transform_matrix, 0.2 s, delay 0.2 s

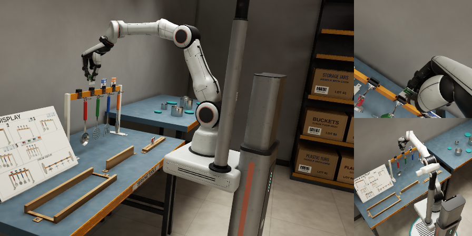R 765 12 392, -1 -1 -100, 99 15 -1, 0, tips 21 56 176, 34 74 178, 9 75 178, -15 61 79, -32 60 72. Base. Camera -397 1226 595, 44 -87 -23, -87 -47 10
matrix: -0.154 0.988 -0.014 0.765 0.988 0.154 -0.006 0.012 -0.004 -0.015 -1.000 0.392; gripper: 0.000; thumb: 0.021 0.056 0.176; index: 0.034 0.074 0.178; middle: 0.009 0.075 0.178; ring: -0.015 0.061 0.079; little: -0.032 0.060 0.072
base: 0.000 0.000 0.000

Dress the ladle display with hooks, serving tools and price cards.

matrix: -0.154 0.988 -0.012 0.765 0.988 0.154 -0.005 0.012 -0.004 -0.013 -1.000 0.384; thumb: 0.023 0.071 0.171; index: 0.032 0.067 0.175; middle: 0.008 0.069 0.175; ring: -0.015 0.062 0.079; little: -0.031 0.060 0.072
